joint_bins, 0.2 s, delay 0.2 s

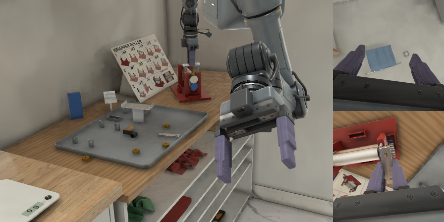R joints 38 121 -105 110 -25 6 74, 50 -636 1039, 0 1 -100, -10 100 1, 19. L joints -19 0 66 134 0 -70 -10, 161 702 1208, 19 82 -54, -77 47 44, 94. Torso joints 624. Base. Camera 331 1212 1499, -8 -93 -35, -99 10 -4

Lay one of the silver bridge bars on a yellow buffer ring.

128 126 127 126 129 129 128 1 128 128 128 128 128 128 128 255 128 128 128 128
